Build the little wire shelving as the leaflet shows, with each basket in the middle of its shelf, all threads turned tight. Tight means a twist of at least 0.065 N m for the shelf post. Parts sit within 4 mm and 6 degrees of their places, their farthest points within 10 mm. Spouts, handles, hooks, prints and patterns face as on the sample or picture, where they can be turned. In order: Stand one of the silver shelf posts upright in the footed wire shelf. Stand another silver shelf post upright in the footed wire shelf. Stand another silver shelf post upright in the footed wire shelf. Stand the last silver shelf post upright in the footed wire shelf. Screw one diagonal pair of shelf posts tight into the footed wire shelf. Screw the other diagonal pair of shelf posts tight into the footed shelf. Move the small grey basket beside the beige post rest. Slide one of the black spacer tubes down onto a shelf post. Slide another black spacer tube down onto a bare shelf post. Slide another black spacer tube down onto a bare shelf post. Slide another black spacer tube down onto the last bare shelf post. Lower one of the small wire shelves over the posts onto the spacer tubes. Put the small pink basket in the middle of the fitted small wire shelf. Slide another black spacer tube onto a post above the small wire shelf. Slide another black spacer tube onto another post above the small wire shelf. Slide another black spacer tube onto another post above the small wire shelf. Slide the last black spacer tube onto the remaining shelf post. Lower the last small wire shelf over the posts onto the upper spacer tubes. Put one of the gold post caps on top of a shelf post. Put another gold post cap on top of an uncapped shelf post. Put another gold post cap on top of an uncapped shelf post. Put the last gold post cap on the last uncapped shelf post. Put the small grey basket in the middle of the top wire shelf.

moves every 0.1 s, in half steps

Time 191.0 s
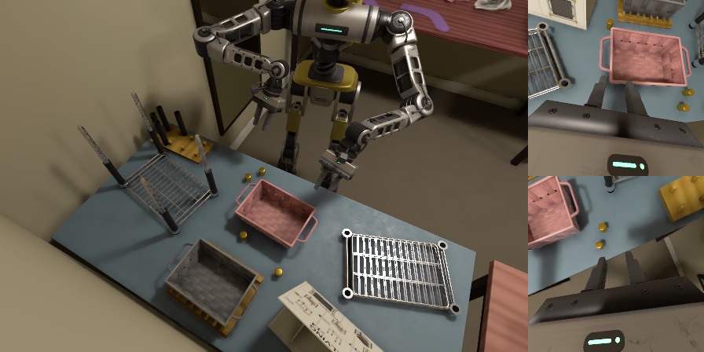C555 R490703446467586462425500566033e443649499 L540709377452572449427500568033e626680442

R498502499 L495504497 B507500507
L495502497 B518500517
L501502498 B529501530
L505502496 B539502541
B547502550
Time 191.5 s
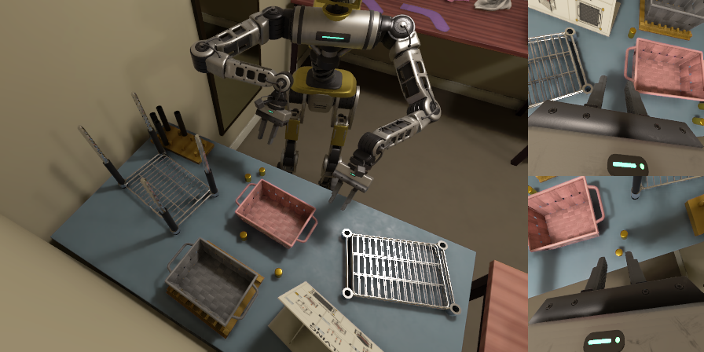C555 R495703424471587459418500558033e444649478 L553709360458572445420500560033e630680436

R501500496 L501502498 B554503557
R501500498 B560504563
B563504567
L502502499 B564504568
B563504567
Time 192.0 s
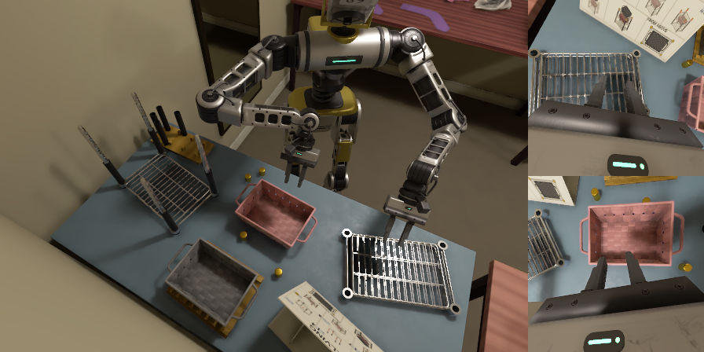C555 R519703377482587453407500536033e456649417 L591709329473572436408500539033e647680422

B561504564
B556503559
B549502552
B541502544
L498498501 B532501534
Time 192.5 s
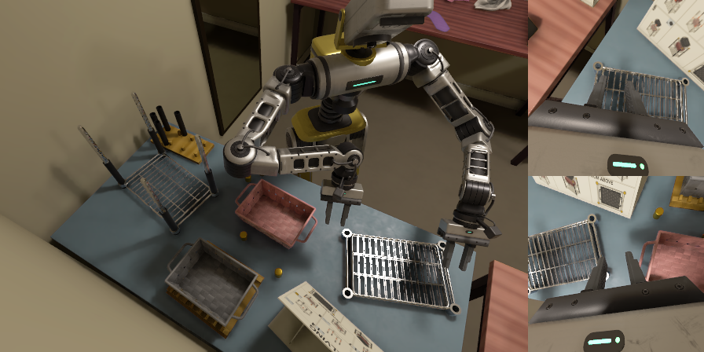C555 R547703343492587451401500516033e478649368 L627709311487572432402500519033e664680414

B521501522
L496498501 B510500510
R497498503
L496498501
hold
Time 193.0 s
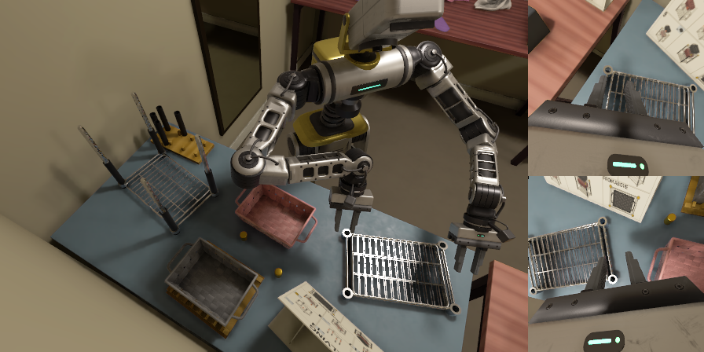C555 R551703340493587450401500513033e483649359 L631709310489572432401500517033e667680412

L502500499
hold
hold
hold
R502508487501496502500 L505506511500502500500
R504516472500490508500 L510514526500506500500
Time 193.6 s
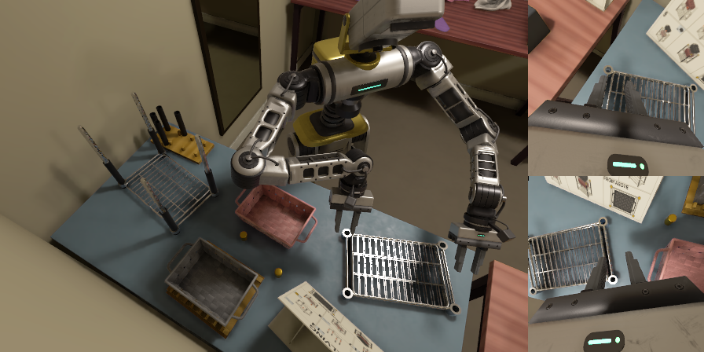C555 R552703338493587450401499512033e483649359 L632709310488572432401500517033e668680413

R505522459503476524500 L515520544502516499500
R507522450505460538510 L519522559504530499511
R506520448508448550500 L522522569504546499500
R505516453510440557500 L521520573504558499500
R502514458515438560500e551476483 L518520570501562502500
